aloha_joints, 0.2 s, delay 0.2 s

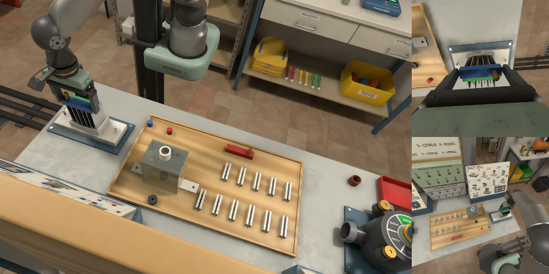R joints 85 30 -33 102 20 53 -36, -134 -478 148, 0 0 -100, -100 1 0, 103. Torso joints 575. Base. Camera 296 -895 757, -7 59 -81, 95 28 13
[1.483, 0.528, -0.574, 1.785, 0.351, 0.931, -0.623, 0.94, 0.575, 0.000, 0.000, 0.000]

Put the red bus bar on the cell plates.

[1.481, 0.522, -0.576, 1.783, 0.347, 0.937, -0.620, 0.99, 0.575, 0.000, 0.000, 0.000]
